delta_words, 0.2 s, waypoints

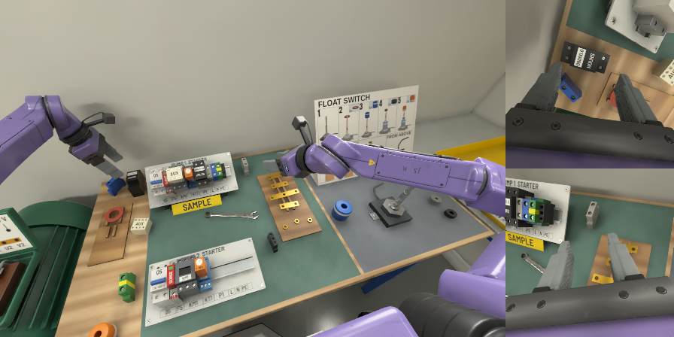R 64 413 426, -50 63 59, 77 1 64, 46. L -430 454 448, 25 96 11, 43 0 -90, 71. Base. Camera 585, 0 72 69, 100 0 0

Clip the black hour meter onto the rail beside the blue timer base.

R right 32 up 7 away 43 tipnear 1 cw 11 tipright 1 L right 11 down 31 away 17 tipnear 1 cw 6 tipleft 4 B500500500
